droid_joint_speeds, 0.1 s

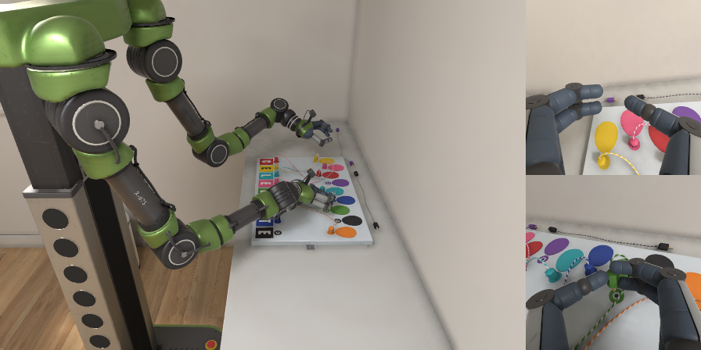R joints -40 12 82 44 -33 58, 603 209 927, 86 31 -40, 35 -93 3, 6, tips 0 -15 129, 12 5 131, -12 12 130. L joints 45 19 87 64 -90 19, 644 526 1008, 93 9 -34, 0 -97 -25, 25, tips 0 22 130, 12 -20 130, -12 -21 130. Torso joints 648. Base. Camera 425 -863 1629, -4 87 -50, 100 3 -3

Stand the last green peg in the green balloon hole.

[0.00, 0.00, 0.00, 0.00, 0.00, 0.00, 0.98, 0.000, 0.000, 0.000, 0.000, 0.000, 0.000, 0.000, 0.000, 0.000, 0.00, 0.00, 0.00, 0.00, 0.00, 0.00, 0.80, 0.000, 0.000, 0.000, 0.000, 0.000, 0.000, 0.000, 0.000, 0.000, 0.000, 0.000, 0.000, 0.00]
